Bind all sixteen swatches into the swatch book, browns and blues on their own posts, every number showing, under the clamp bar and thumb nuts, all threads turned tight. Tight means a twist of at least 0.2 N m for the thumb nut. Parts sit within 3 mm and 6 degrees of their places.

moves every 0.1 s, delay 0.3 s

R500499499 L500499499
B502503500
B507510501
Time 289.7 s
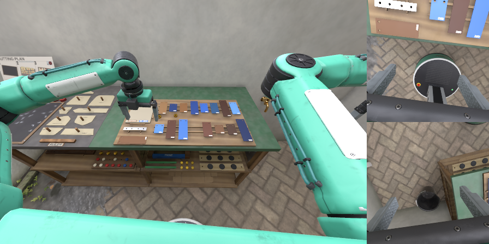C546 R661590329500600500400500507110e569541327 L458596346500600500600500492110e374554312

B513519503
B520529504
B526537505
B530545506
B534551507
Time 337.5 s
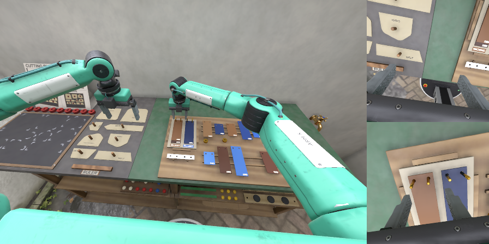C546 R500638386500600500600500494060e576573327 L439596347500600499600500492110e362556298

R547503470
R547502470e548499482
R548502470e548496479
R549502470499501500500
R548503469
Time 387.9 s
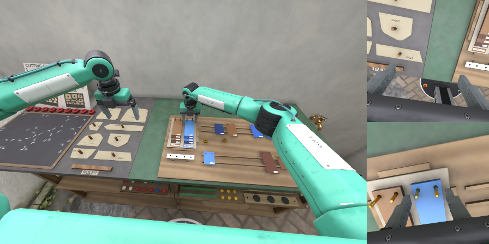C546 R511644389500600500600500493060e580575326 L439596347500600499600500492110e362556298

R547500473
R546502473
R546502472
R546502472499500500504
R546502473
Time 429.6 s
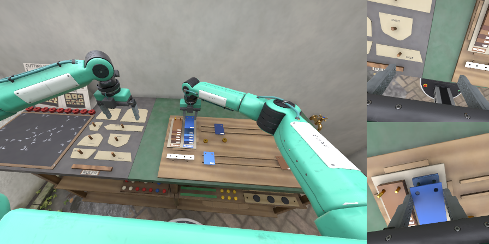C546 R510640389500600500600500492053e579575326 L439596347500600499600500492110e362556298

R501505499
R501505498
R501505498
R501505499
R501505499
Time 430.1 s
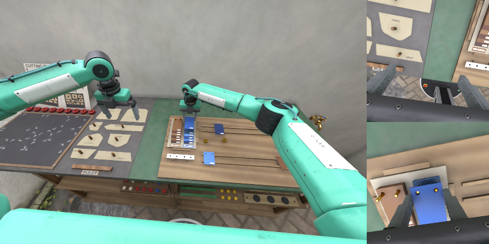C546 R510643389500600500600500492053e578576326 L439596347500600499600500492110e362556298

R501505499
R501505499
R501504499
R501503499
R501501499500500500510
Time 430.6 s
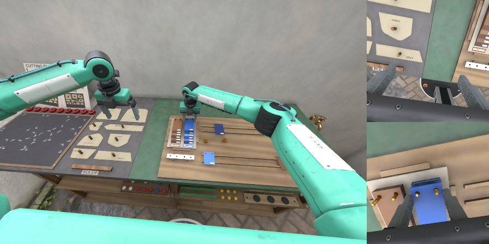C546 R510646389500600500600500493053e578578325 L439596347500600499600500492110e362556298

R501500498500500500507
hold
hold
hold
hold
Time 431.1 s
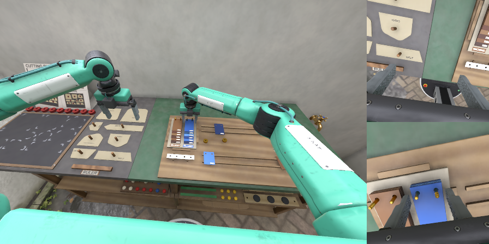C546 R510648389500600500600500493060e578578325 L439596347500600499600500492110e362556298

R501491499
R502482498
R510474495
R520474490
R535482483
R546492478
R553499475
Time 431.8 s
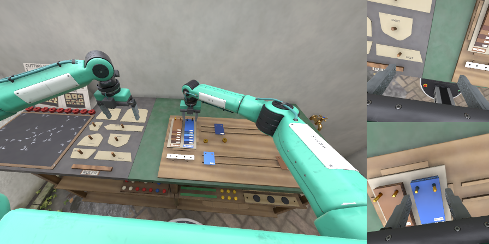C546 R513640388500600500600500493060e584574325 L439596347500600499600500492110e362556298

R554501475e552497480
R553502475
R552501475
R553502474
R553501475500500500504
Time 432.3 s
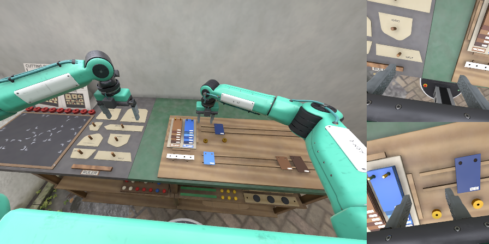C546 R537638377500600500600500492060e611572316 L439596347500600499600500492110e361556298

R553501475
R552501475
R552501475
R551501475
R552501474
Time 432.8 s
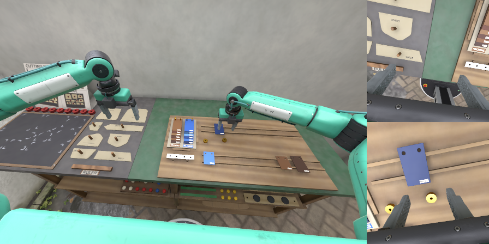C546 R565639365500600501600500493064e635571299 L439596347500600499600500492110e361556298

R552501474e528493462
R553501475e525492462
R552501476
R551501475
R552501474
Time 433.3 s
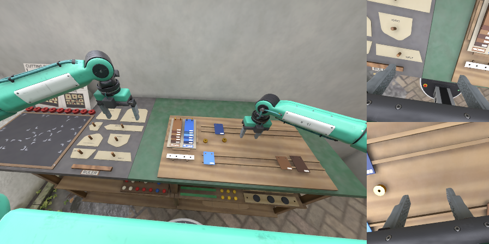C546 R592639352500600500600500492064e652568278 L438596347500600499600500492110e361556299

R552500475
R552501475
R551502475
R550503476499499500500
R545507478
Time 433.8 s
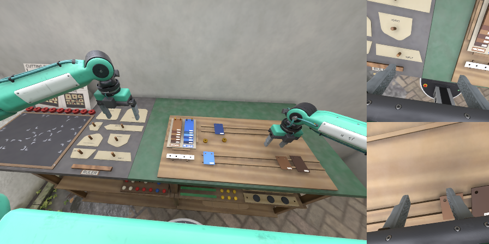C546 R619640340500600500600500492064e661565255 L438596347500600499600500492110e361556299

R536512481
R522513489
R510512494
R503507498
hold
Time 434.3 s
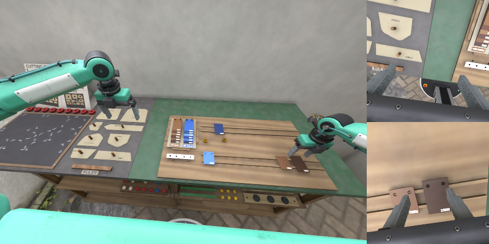C546 R642645330499600500600501493064e664564242 L438596347500600500600500492110e361556299

hold
hold
hold
hold
R498499500
hold
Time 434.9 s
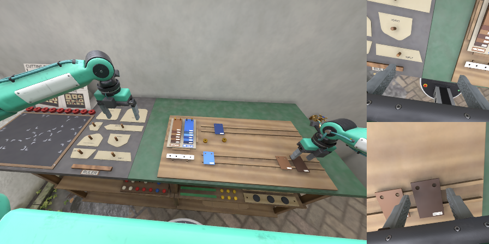C546 R644647329500600500600500493064e664564242 L438596347500600499600500492110e361556299

R498499499
hold
hold
R499504499
R499510499
R499511500
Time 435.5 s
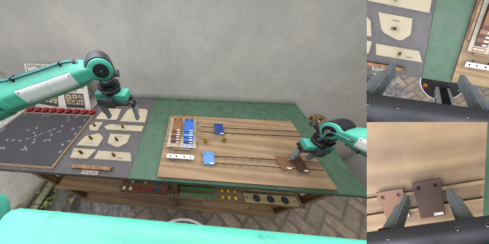C546 R643648329500600500600500493064e664564242 L438596347500600499600500492110e361556299

R500508500
R500504499
hold
R499500499
R499500499501500500478
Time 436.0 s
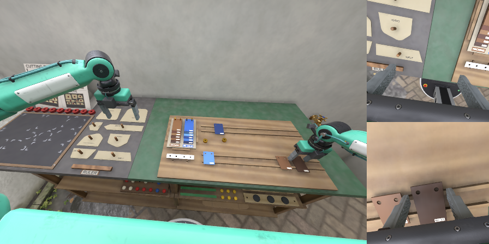C546 R643652329500600499600500493064e664565243 L438596347500600499600500492110e361556299

hold
hold
hold
R500499499
R500494499
R499487500
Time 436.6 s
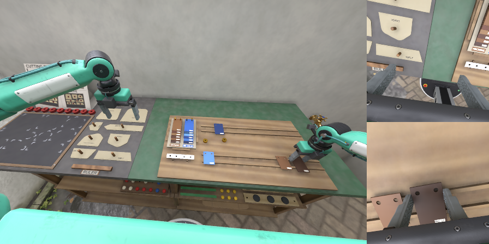C546 R643652329499600500600501493053e664565243 L438596347500600499600500492110e361556299

R493477502
R485471505e500494505
R471476510e498495516
R458484516e495501528
R451493519
R449496520
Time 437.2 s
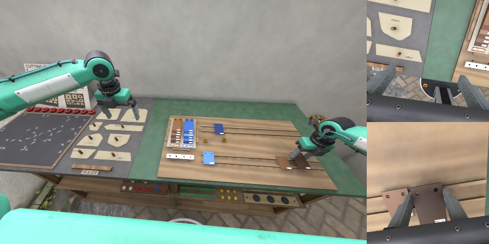C546 R639643331500600501600500493053e663563244 L438596347500600500600500492110e361556299

R450498519
R449498518
R448498519
R450498519
R449498519e478504544
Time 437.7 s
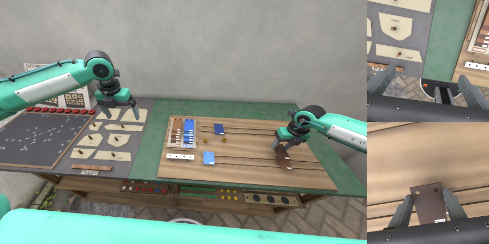C546 R614640341500600500600500493053e659566263 L438596347500600499600500492110e361556299

R450498519
R449497520
R450498518
R450498518
R449497519
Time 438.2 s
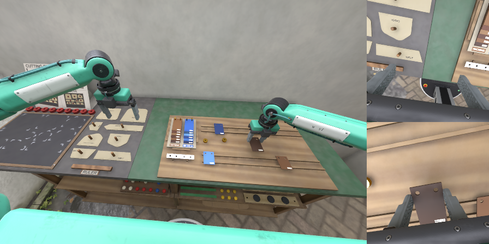C546 R587639351500600500600500493053e648569284 L439596347500600499600500492110e361556299

R450497519
R450498519
R449498519e460501534
R449498519
R450497519
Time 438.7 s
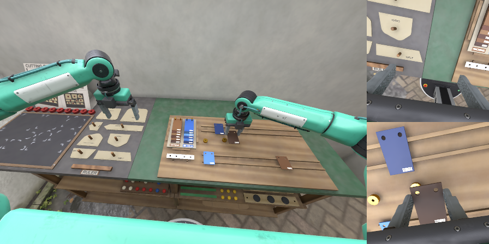C546 R561638361500600500600500493053e630572303 L439596347500600499600500492110e361555299

R451497519
R450497519
R450498519
R450498519
R451498519
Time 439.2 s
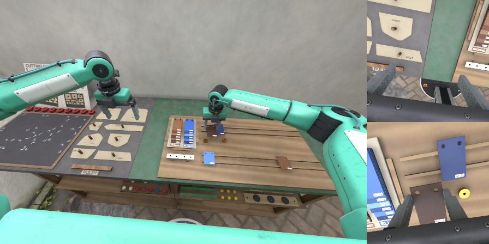C546 R534638371500600499600500493053e607573318 L439596347500600499600500492110e361556298

R451498518
R452498518
R457499517
R463501514
R476503509
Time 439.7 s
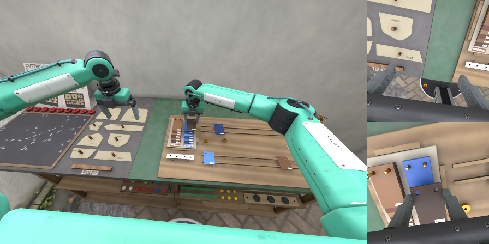C546 R508637381500600499600500493053e580573326 L439596347500600499600500492110e362556298

R488505504
R497503501
hold
hold
R501499499
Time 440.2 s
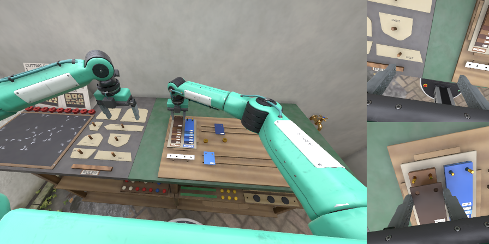C546 R493639387500600500600500493053e565574327 L439596347500600499600500492110e362555298

hold
hold
R502499499
R503499499
hold
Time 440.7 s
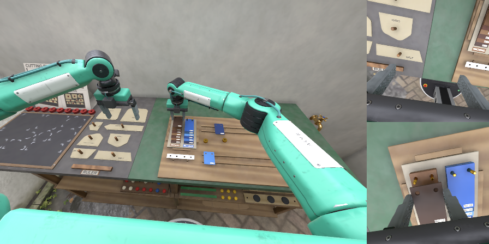C546 R493639387500600500600500493053e565574327 L439596347500600499600500492110e362556298

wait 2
R501499500
R500499502500501500500
R499499503500502500500
R499499504
R499499504
